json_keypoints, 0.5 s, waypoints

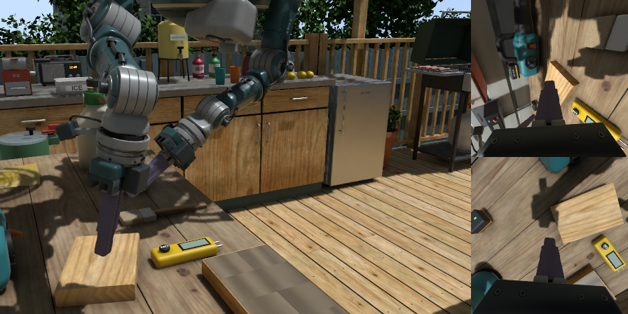R 391 -345 115, -10 -21 -97, -72 69 -7, 0. L 176 -246 109, 14 -81 -57, -13 56 -82, 0. Camera 1005 -446 431, -85 43 -29, 45 89 1
{"right": {"points": [402.7, -319.8, 231.5, 398.0, -351.7, 115.5, 383.7, -337.8, 114.0]}, "left": {"points": [159.7, -149.3, 177.4, 175.0, -240.6, 100.4, 177.7, -251.7, 116.8]}}

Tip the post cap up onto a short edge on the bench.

{"right": {"points": [403.0, -319.5, 178.0, 398.4, -351.5, 62.0, 383.8, -337.4, 60.5]}, "left": {"points": [159.6, -148.9, 124.1, 174.9, -240.1, 47.1, 177.6, -251.3, 63.5]}}
